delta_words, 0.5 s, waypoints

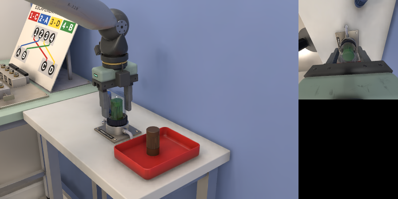R -86 376 842, 0 100 0, 79 0 61, 60. Camera 444, 0 38 92, 100 0 0

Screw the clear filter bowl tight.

R up 1 ccw 60
